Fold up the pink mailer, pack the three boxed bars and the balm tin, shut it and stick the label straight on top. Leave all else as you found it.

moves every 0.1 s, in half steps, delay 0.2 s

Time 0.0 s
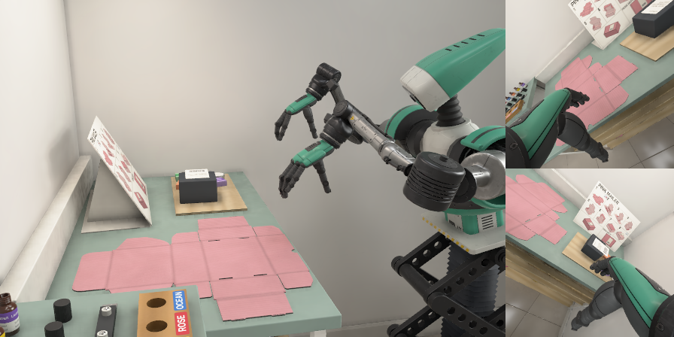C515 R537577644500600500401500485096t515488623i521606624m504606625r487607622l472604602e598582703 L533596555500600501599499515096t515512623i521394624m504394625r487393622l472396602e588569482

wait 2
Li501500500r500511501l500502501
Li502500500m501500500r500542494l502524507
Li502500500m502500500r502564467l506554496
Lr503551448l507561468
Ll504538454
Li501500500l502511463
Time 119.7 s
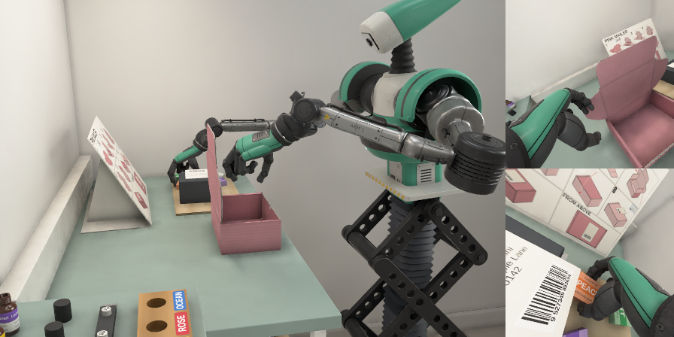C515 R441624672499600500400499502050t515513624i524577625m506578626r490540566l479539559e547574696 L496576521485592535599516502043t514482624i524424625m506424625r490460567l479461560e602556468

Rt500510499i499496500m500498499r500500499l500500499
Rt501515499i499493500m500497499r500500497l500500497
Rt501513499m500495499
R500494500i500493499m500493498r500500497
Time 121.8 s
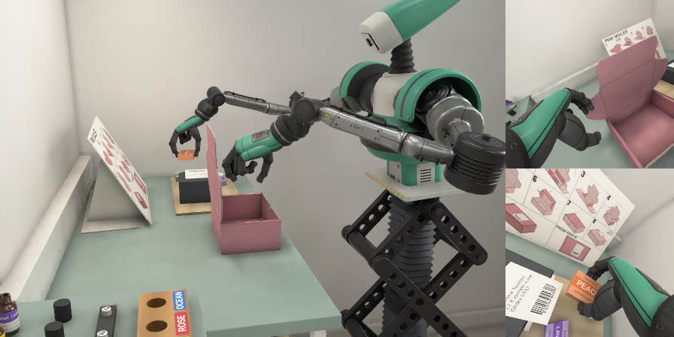C515 R446597668499600501400499501048t515514624i524577625m507577625r490543556l478542551e546566700 L496576521485592535599516502043t514482624i524424625m506424625r490460567l479461560e602556468

R588500426499494498500
R584500421499496498500
R578500417499496498500
R575500414499494498500
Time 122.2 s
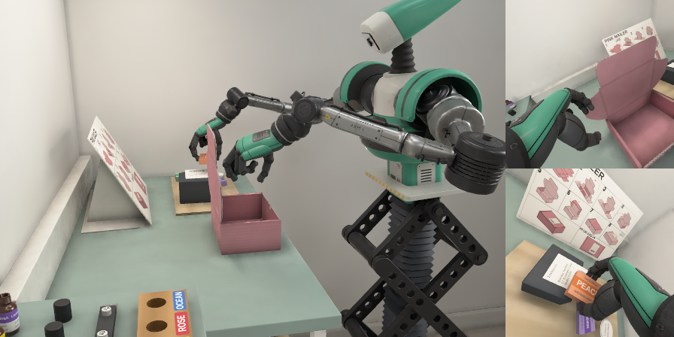C515 R465597654499600501400499498048t515514624i524577625m507577625r490543556l478542551e555566706 L497576521485592535599516502043t514482624i524424625m506424625r490460567l479461560e602556468

R569500410499494498500
R562500404499494498500e474524469
R549500398499494498500e459530453
R540500395500494500500e451534439
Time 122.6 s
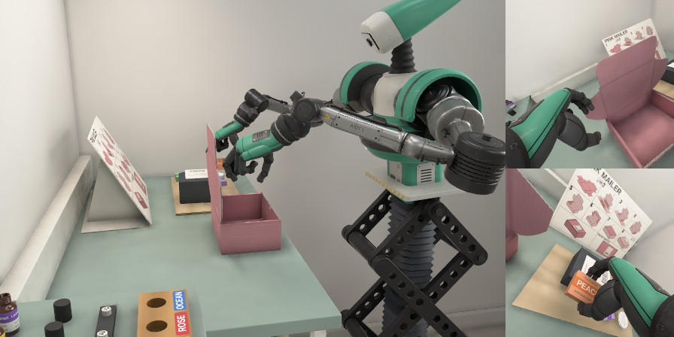C515 R480597636499600501400500494048t515514624i524577625m507577625r490543556l478542551e555568705 L496576521485592535599516502043t514482624i524424625m506424625r490460567l479461560e602556468

R529502391500496500500e448538425
R522502389499496498500e447532417
R520506390499494498500
R520510390500494500500
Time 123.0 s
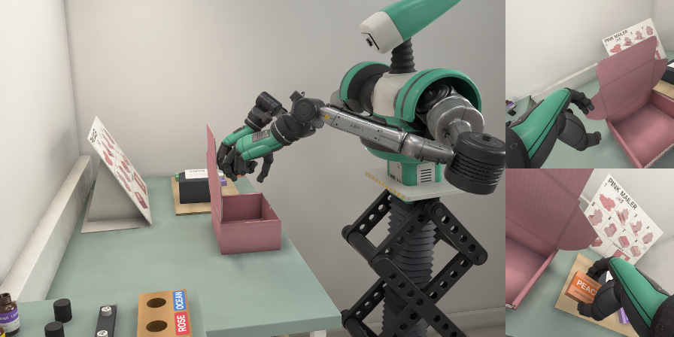C515 R488597613499600501400499491048t515514624i524577625m507577625r490543556l478542551e545575693 L496576521485592535599516502043t514482624i524424625m506424625r490460567l479461560e602556468

R519512390498494501500
R517514391
R514514390500496500500
R514512390500496500500e477500406
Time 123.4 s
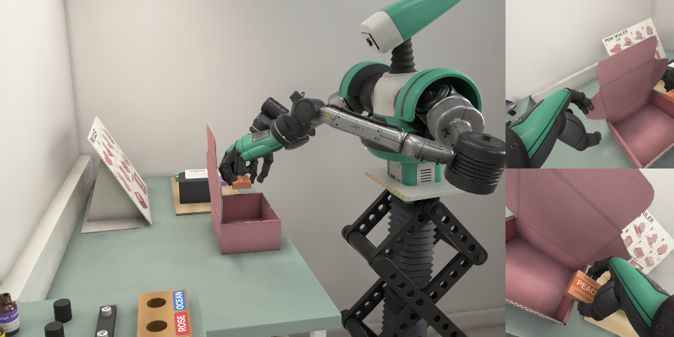C515 R492599590500600500401500487048t515514624i524577625m507577625r490543556l478542551e536580674 L496576521485592535599516502043t514482624i524424625m506424625r490460567l479461560e602556468

R513512388498494501500
R511516393
R509538415500496500500
R506566442
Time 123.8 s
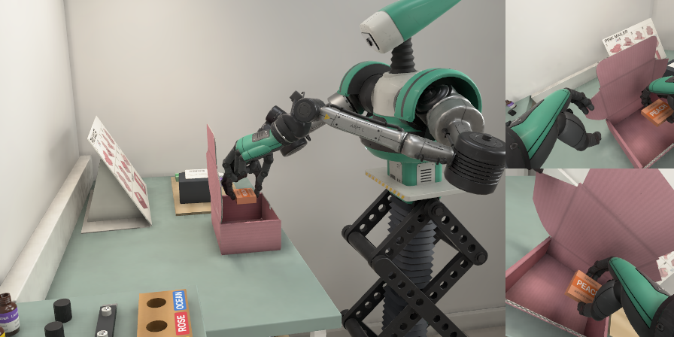C515 R495602566500600500401500483048t515514624i524577625m507577625r490543556l478542551e531581654 L496576521485592535599516502043t514482624i524424625m506424625r490460567l479461560e602556468

R503592473498498501500
R500600494e519530510
R500576504
R500542504t501509499i499495499m500495499
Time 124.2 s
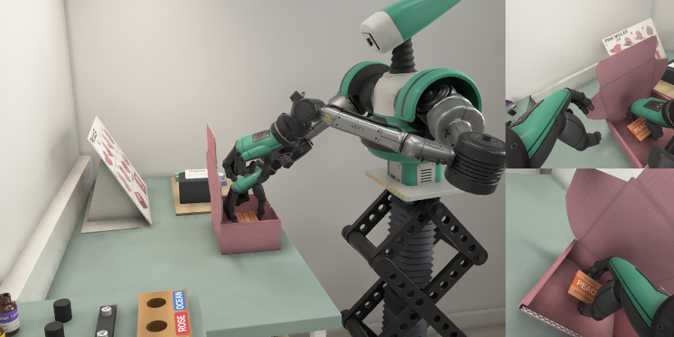C515 R496617555500600501402500482048t515514624i524577625m507577625r490543556l478542551e534585643 L496576521485592535599516502043t514482624i524424625m506424625r490460567l479461560e602556468

R501516502t500503500i500498500m500498500
Rt500499500i500501500m500501500
Rt500499500i500502500m500502500
Rt500498500i500502500m500502500
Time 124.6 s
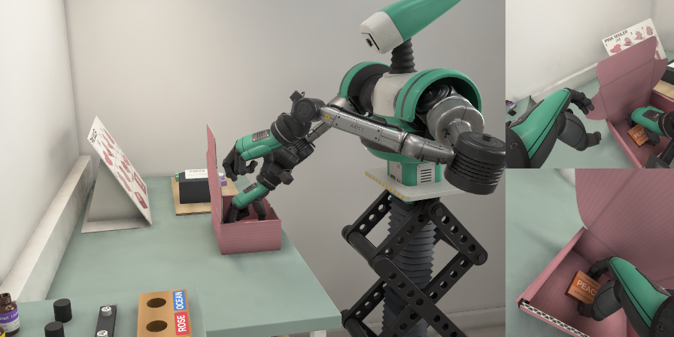C515 R496625556499600500402499482049t515513624i524577625m507577626r490543556l478542551e536588645 L497576521485592535599516502043t514482624i524424625m506424625r490460567l479461560e602556468

Rt500498500i500502500m500502500
Rt500494500i500506500m500507500r500499501l500499501
Rt500492500i500508500m500511500r500499502l500498504
Rt500492500i500506500m500511500r500498506l500499503
Rt500496500m500508500r500499504l501499506
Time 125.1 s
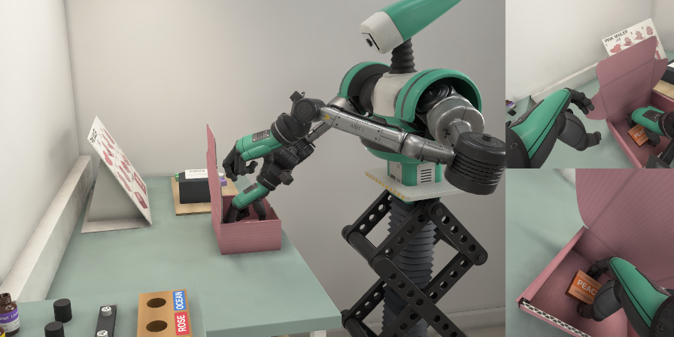C515 R496625556500600500402500482055t515511624i524581625m507580625r490543556l478541551e536588645 L496576521485592535599516502043t514482624i524424625m506424625r490460567l479461560e602556468

R500492500t500501500m499505500r500497504
R500454500r500498503l501499504
R499412503t500503500m500499500r500499503l500500502
R500396511m500496500l500500501
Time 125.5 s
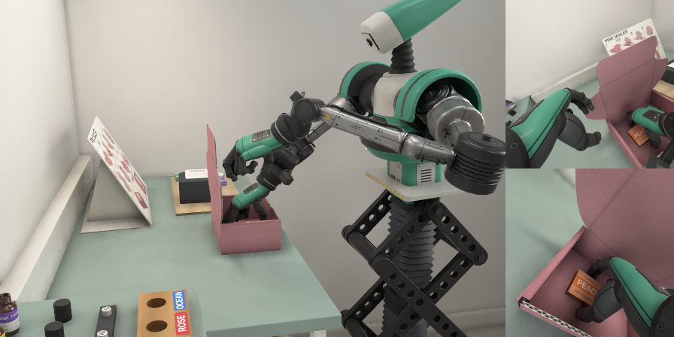C515 R496625556500600500402500482070t515504624i524586625m506591625r490540561l479539557e536588645 L496576521485592535599516502043t514482624i524424625m506424625r490460567l479461560e602556468

R499404526t500501500e478466510
R495436560m500497500r500501501
R490466593t500499500i500502500m501500500r500501501
R488486611m500501500r500501501
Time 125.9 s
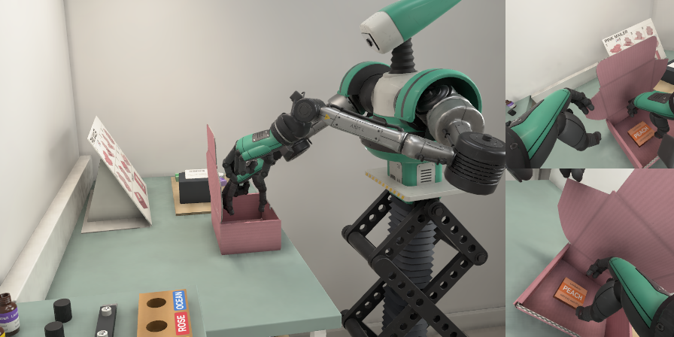C515 R496606558500600500402500482066t515507624i524586625m506588625r490539564l479539559e532582645 L496576521485592535599516502043t514482624i524424625m506424625r490460567l479461560e602556468

R487488612500498500500t500497500i500503500m500502500
R486486610t500495500i500505500m500505500e519490602
R486486610t500497500i500502500m500502500e525482600
R484486611502500499500t500493500i500506500m500507500
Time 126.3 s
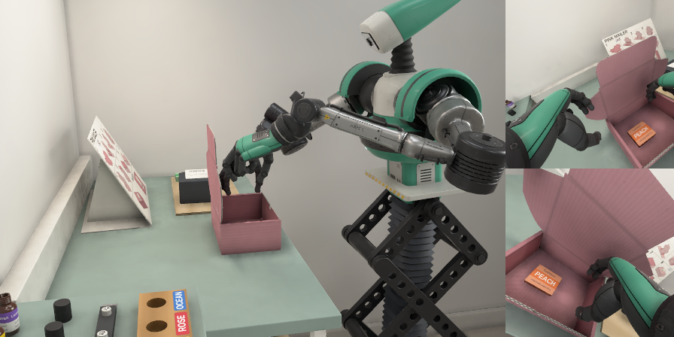C515 R493601579499600500402499481068t515506624i524588625m506588625r491540565l479539559e533582664 L496576521485592535599516502043t514482624i524424625m506424625r490460567l479461560e602556468

R481486610t500497500i500502500m500502500
R481490610t500493500i500507500m500507500
R481492610502498499500t500498500i500503500m500503500
R479494608t500494500i500507500m500507500
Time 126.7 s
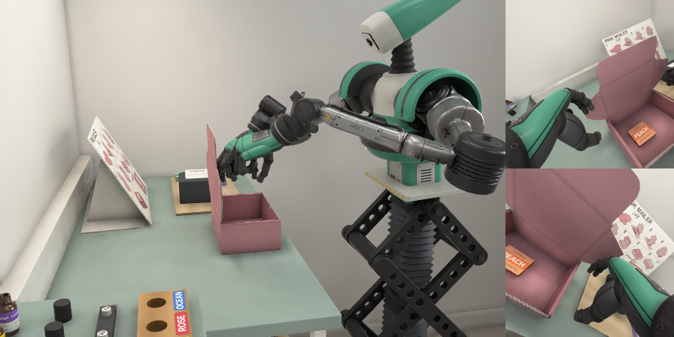C515 R489598603499600500402499481081t515499624i524594625m506594625r490540565l479539559e540578685 L496576521485592535599516502043t514482624i524424625m506424625r490460567l479461560e602556468

R474498608
R470500607500500500500e557448571
R465498605
R460498603
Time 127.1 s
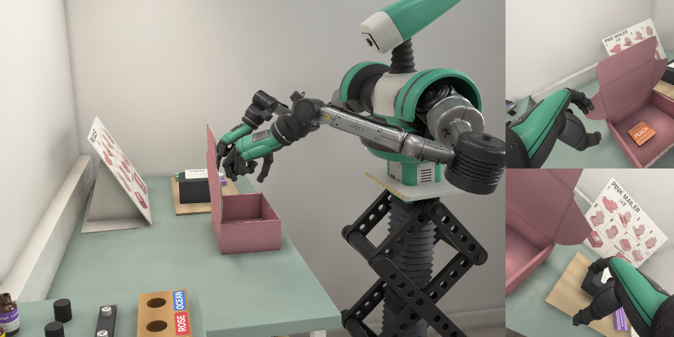C515 R485597626500600500402500480094t515493624i524602625m506601625r490540565l479539559e552571702 L496576521485592535599516502043t514482624i524424625m506424625r490460567l479461560e602556468

R453498601500498500500
R447500599
R445498598
R440500595
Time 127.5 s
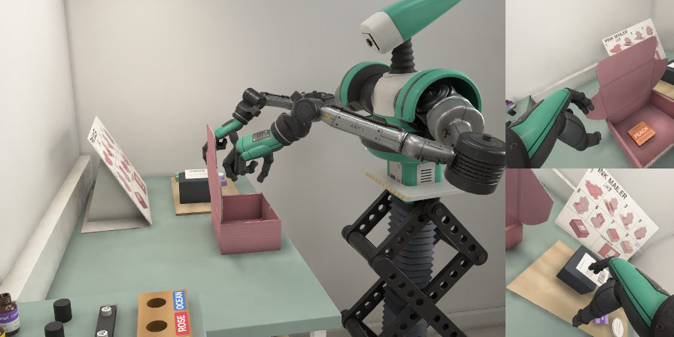C515 R476597648500600500402500479095t515492624i524602625m506602625r491540565l479539559e561561712 L496576521485592535599516502043t514482624i524424625m506424625r490460567l479461560e602556468

R436498592
R433500589
R432500587
R430498586
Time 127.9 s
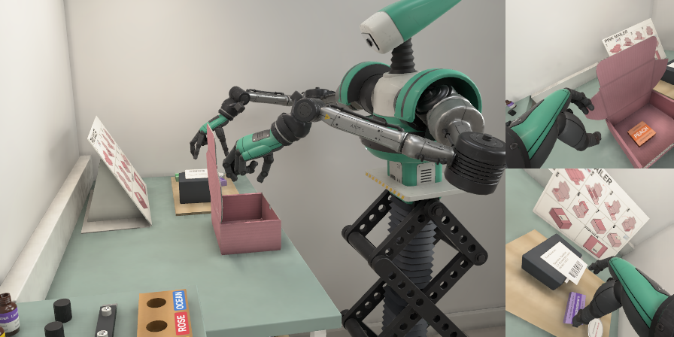C515 R464597668500600500402500479095t515492624i524602625m506602625r490540565l479539559e562559713 L496576521485592535599516502043t514482624i524424625m506424625r490460567l479461560e602556468

R427498585
R427500579
R434500568
R460500541
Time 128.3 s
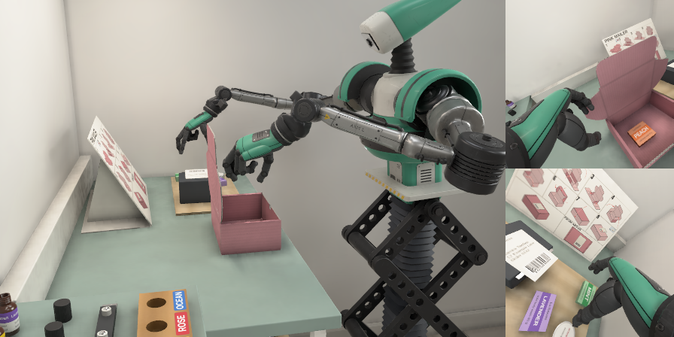C515 R449597686500600500402500479095t515492624i524602625m506602625r490540565l479539559e554562707 L496576521485592535599516502043t514482624i524424625m506424625r490460567l479461560e602556468

hold
hold
hold
hold
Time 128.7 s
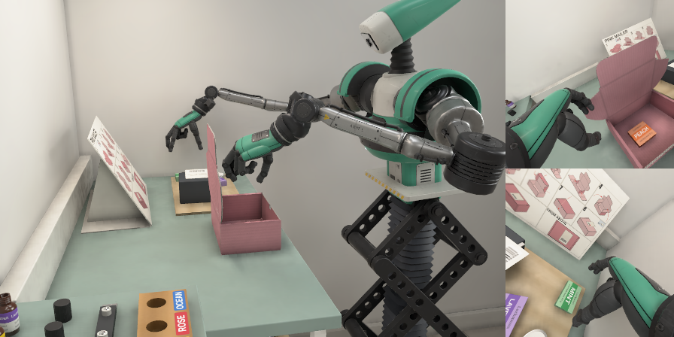C515 R440597695500600500402500479095t515492624i524602625m506602625r490540565l479539559e546563701 L496576521485592535599516502043t514482624i524424625m506424625r490460567l479461560e602556468

R500500500500498500500
R496500501
R493498505
R494498507
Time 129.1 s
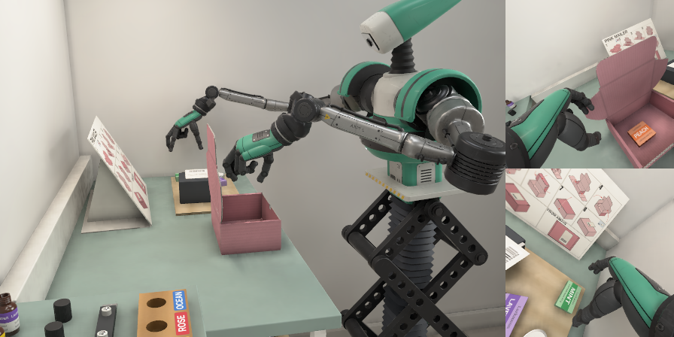C515 R440597696500600500402500478095t515492624i524602625m506602625r490540565l479539559e546563701 L496576521485592535599516502043t514482624i524424625m506424625r490460567l479461560e602556468

hold
hold
hold
R499530503
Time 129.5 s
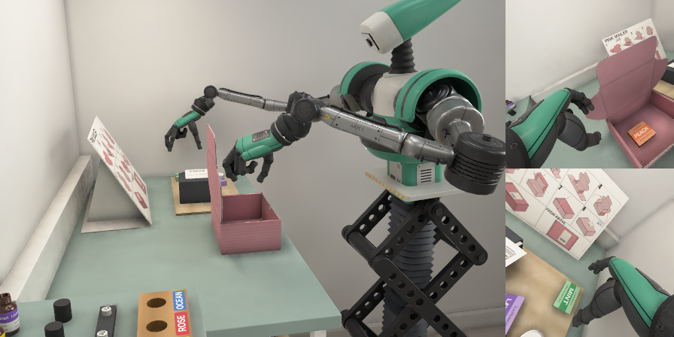C515 R439597696500600500402500478095t515492624i524602625m506602625r490540565l479539559e545562700 L496576521485592535599516502043t514482624i524424625m506424625r490460567l479461560e602556468

R495562504
R495578504
R496576501
R499578503
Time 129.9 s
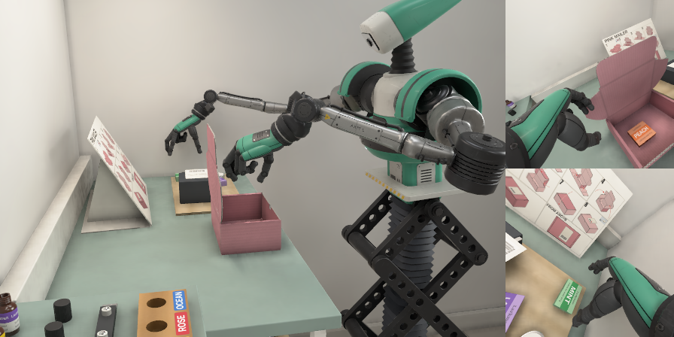C515 R439603697500600500403500478095t515492624i524602625m506602625r490540565l479539559e545564699 L497576521485592535599516502043t514482624i524424625m506424625r490460567l479461560e602556468

R500574500e501518491
R500554500e502510493
R501534502
R500516500
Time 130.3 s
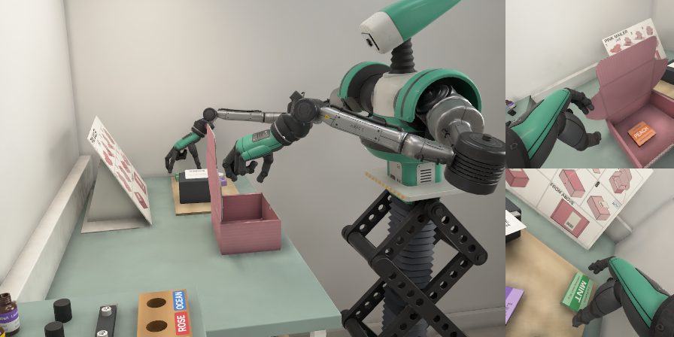C515 R438619697500600500403500478095t515492624i524602625m506602625r490540565l479539559e544569697 L496576521485592535599516502043t514482624i524424625m506424625r490460567l479461560e602556468

hold
hold
R502498499500502500500t500502500i500498500m500497500
Rt500505500i500496500m500495500
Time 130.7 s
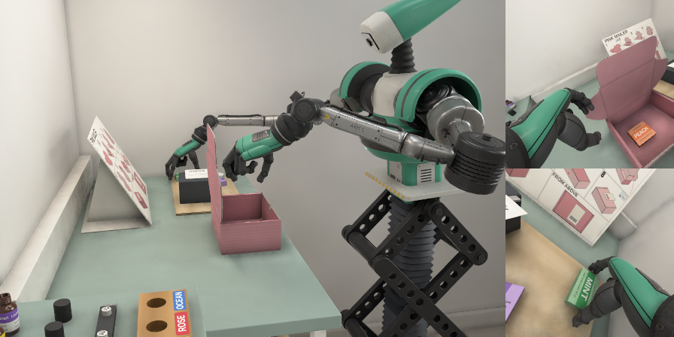C515 R438624697500600500403500478095t515492624i524602625m506602625r490540565l479539559e544570696 L496576521485592535599516502043t514482624i524424625m506424625r490460567l479461560e602556468

Ri500496500m500495500
Rt500504500i500496500m500495500
Rt500504500i500496500m500495500
Rt500505500i500496500m500495500
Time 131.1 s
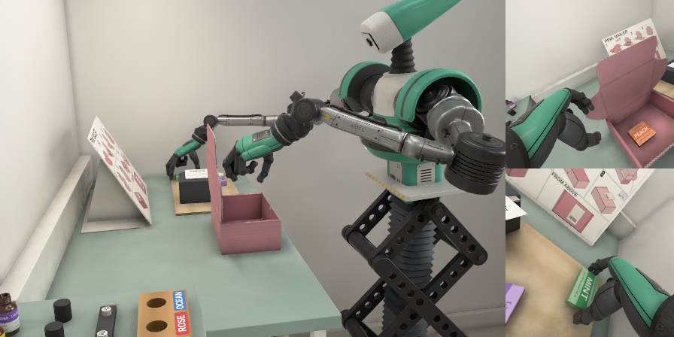C515 R438624697500600500402500479086t515497624i524598626m506597625r490540565l479539559e545570696 L496576521485592535599516502043t514482624i524424625m506424625r490460567l479461560e602556468

Ri500496500m500495500
Rt500504500i500496500m500495500
Rt500504500i500496500m500495500
Rt500499500i500496500m500500501
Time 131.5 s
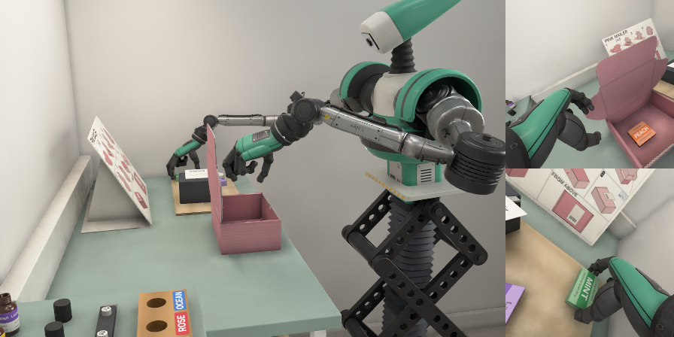C515 R438624697500600500402500479076t515502624i524593626m506591625r490540565l479539559e545570696 L496576521485592535599516502043t514482624i524424625m506424625r490460567l479461560e602556468

Rt500499500i500496500
Rt500503500i500501500m500499500
Rt500510500i500499500m500496499r500500499l500500499
Rt501514500i499497500m500494499r500500497l500500497
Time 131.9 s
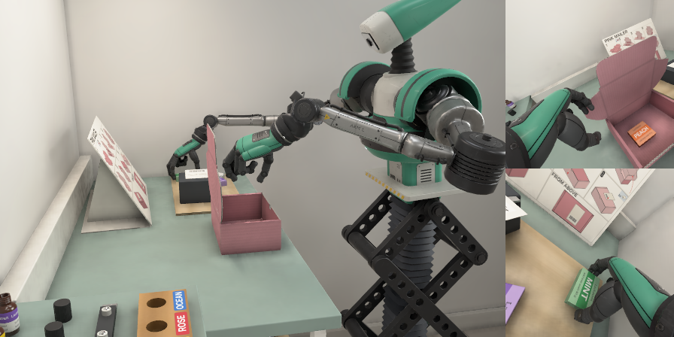C515 R438624697500600500402500479074t515501624i524589626m506590626r490540565l479539559e545570696 L496576521485592535599516502043t514482624i524424625m506424625r490460567l479461560e602556468

R500492500i499495500m500493499l501500497
R500464500t500512500i499493500m500492499r500500497
R501432502r500500497l501501498
R501414502l500500498
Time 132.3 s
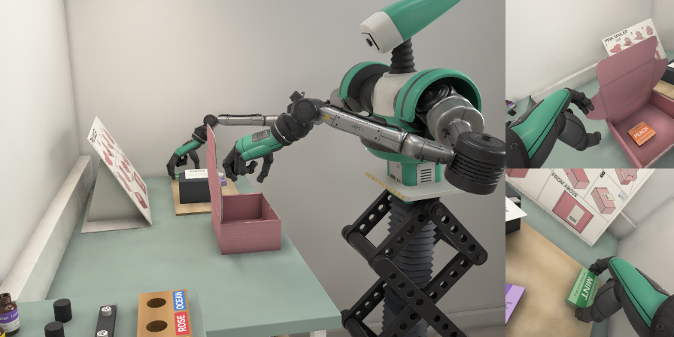C515 R438623697500600500402500478071t515504624i523590625m506590625r491540563l479539557e545570696 L496576521485592535599516502043t514482624i524424625m506424625r490460567l479461560e602556468

R503412501r499500497l500500498
R500418500r499500497l500500498
R500428500
R500452500r500501498l500501498
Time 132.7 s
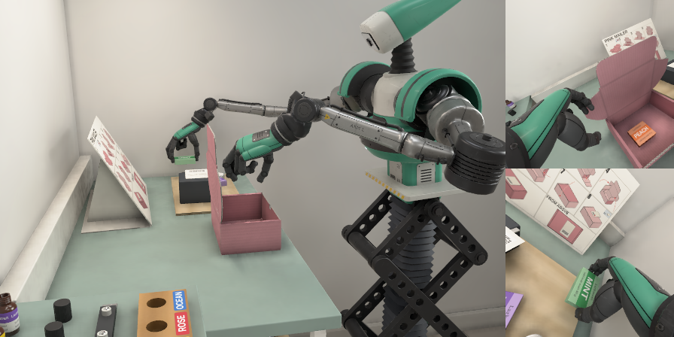C515 R438606697500600500402500479071t515504624i523589625m506589625r490540560l479540554e545565699 L496576521485592535599516502043t514482624i524424625m506424625r490460567l479461560e602556468

R502474499
R500490500
R500496500i500494500r500501499l500501499
hold
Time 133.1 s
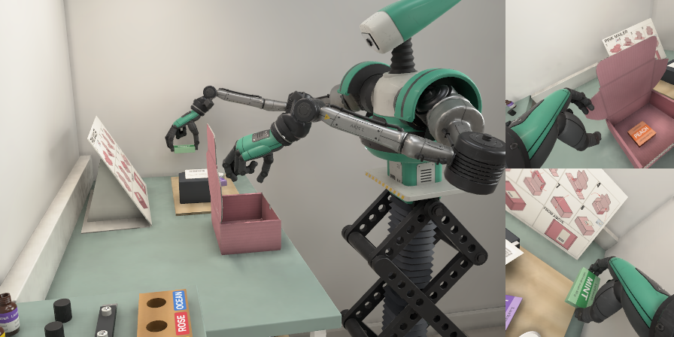C515 R438597697500600500402500479071t515504624i523589625m506589625r490541557l478541552e544562699 L496576521485592535599516502043t514482624i524424625m506424625r490460567l479461560e602556468

hold
R530498467500488500500r500501499
R563498436500476500500
R579498419500470500500
R578498417500470500500e554490542
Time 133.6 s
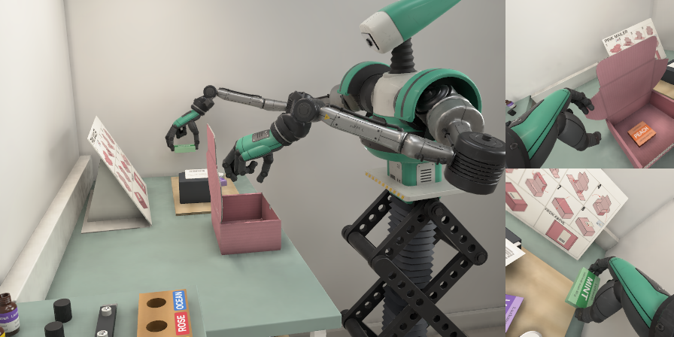C515 R442597693500600500404500473071t515504624i524589625m506589625r490542556l478542551e549563704 L496576521485592535599515502043t514482624i524424625m506424625r490460567l479461560e602556468

R575500414500470500500
R570500414499470498500
R568500413499470498500
R565498411497470499500
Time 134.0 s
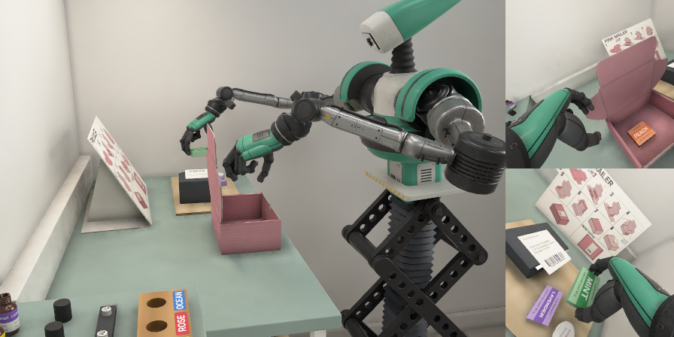C515 R456597678499600501410499456071t515504624i524589625m506589625r490542556l478542551e558561710 L497576521485592535599516502043t514482624i524424625m506424625r490460567l479461560e602556468

R564500408497468499500
R560500405499468498500
R555500402499468498500
R551500402499468498500
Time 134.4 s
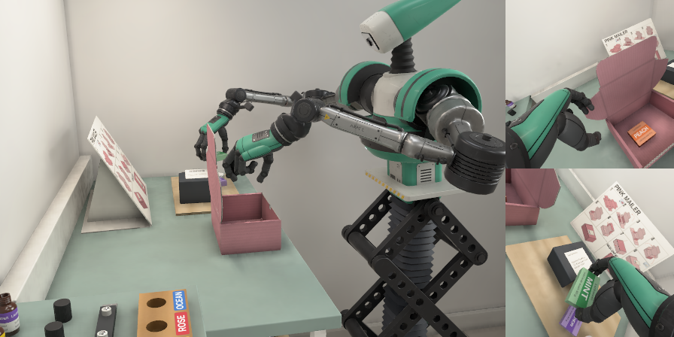C515 R469597660499600500422499437071t515504624i524589625m506589625r490542556l478542551e562560713 L496576521485592535599516502043t514482624i524424625m506424625r490460567l479461560e602556468

R546500401499468498500
R541498399498468501500
R536498397498468501500
R529500395500468500500e453532454
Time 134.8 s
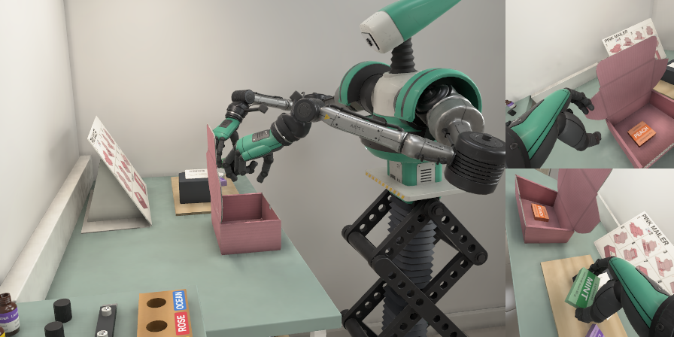C515 R480597639500600501439500421071t515504624i524589625m506589625r490542556l478542551e559564710 L496576521485592535599516502043t514482624i524424625m506424625r490460567l479461560e602556468

R524502393499468498500e447530443
R519502392499470498500
R519504392498470501500
R520508394498470501500
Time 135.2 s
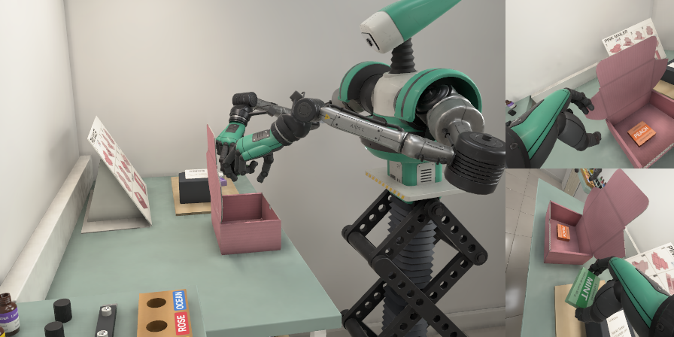C515 R487597617500600500459500409071t515504624i524589625m506589625r490542556l478542551e549571700 L496576521485592535599516502043t514482624i524424625m506424625r490460567l479461560e602556468

R518510395500470500500
R517512393500470500500
R516512394498470501500
R516514394498470501500
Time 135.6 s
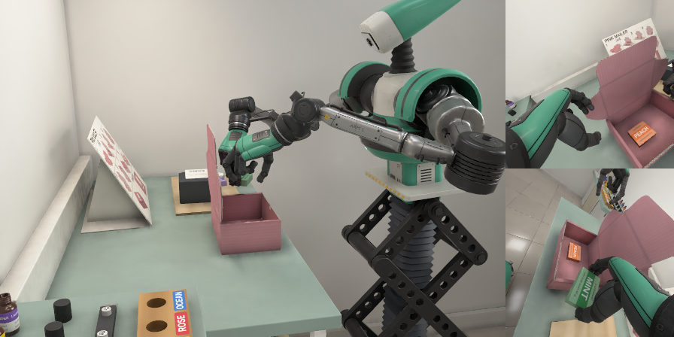C515 R491599594500600500480500402071t515504624i524589625m506589625r490542556l478542551e539576684 L496576521485592535599516502043t514482624i524424625m506424625r490460567l479461560e602556468

R513512393498472501500
R514512394498474501500
R510520408498476501500
R509536426500476500500
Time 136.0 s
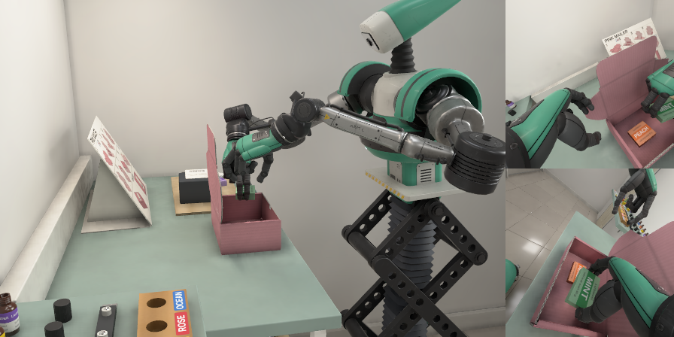C515 R494602571500600500502500400071t515504624i524589625m506589625r490542556l478542551e531578665 L496576521485592535599516502043t514482624i524424625m506424625r490460567l479461560e602556468

R503568458500484500500
R501588487
R501572502
R499538503t501509500i500496500m500495500
